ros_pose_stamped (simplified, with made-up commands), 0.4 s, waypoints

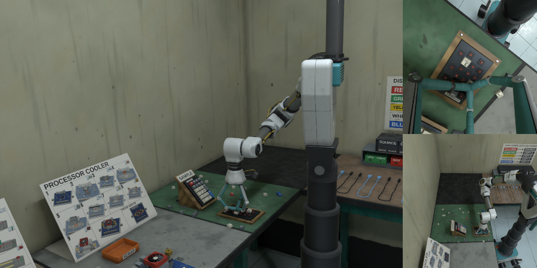R 349 -86 12, 0 0 -100, 10 99 0, 0, tips 0 -4 166, 5 3 167, -5 3 167. Base. Camera -156 1266 724, 42 -88 -24, -91 -42 -6
pose: {position: {x: 0.3487, y: -0.0859, z: 0.0117}, orientation: {x: -0.050, y: -0.999, z: -0.001, w: 0.002}}
gripper: {position: 0.0000}
thumb: {thumb_x: 0.0000, thumb_y: -0.0038, thumb_z: 0.1663}
index: {index_x: 0.0054, index_y: 0.0028, index_z: 0.1669}
middle: {middle_x: -0.0054, middle_y: 0.0032, middle_z: 0.1669}
base: {forward: 0.0000, left: 0.0000, turn_left: 0.000}

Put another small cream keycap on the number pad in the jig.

pose: {position: {x: 0.3564, y: -0.0971, z: 0.0374}, orientation: {x: -0.042, y: -0.999, z: -0.001, w: 0.001}}
gripper: {position: 0.0098}
thumb: {thumb_x: 0.0000, thumb_y: -0.0164, thumb_z: 0.1668}
index: {index_x: 0.0144, index_y: 0.0078, index_z: 0.1664}
middle: {middle_x: -0.0144, middle_y: 0.0082, middle_z: 0.1664}
base: {forward: 0.0000, left: -0.0001, turn_left: 0.000}
